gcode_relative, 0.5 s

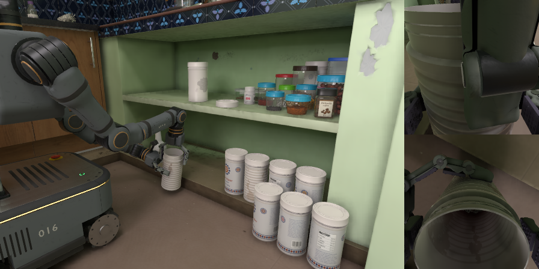R 566 -100 164, 0 16 -99, 42 -90 -15, 106. L 567 -102 125, 26 -92 -28, -97 -26 -4, 91. Camera -163 -921 599, 72 63 -27, 66 -75 0

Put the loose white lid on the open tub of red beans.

T1 G91 G1 X0.5 Y-11.7 Z59.4 A0.1 B-1.6 C-0.3 S106.0
T2 G91 G1 X-0.8 Y0.1 Z-0.8 A0.0 B0.0 C0.0 S81.4
